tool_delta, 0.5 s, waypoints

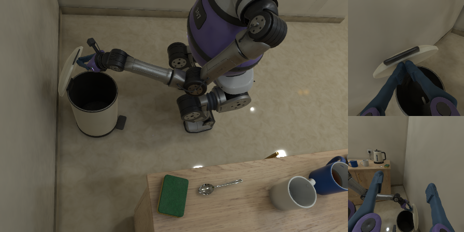R -85 362 964, -10 7 -99, -98 17 11, 100. L -219 922 695, -76 57 30, 37 0 93, 0. Camera 1492, 18 87 45, 98 -20 0

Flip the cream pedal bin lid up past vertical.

L554486544503500498500
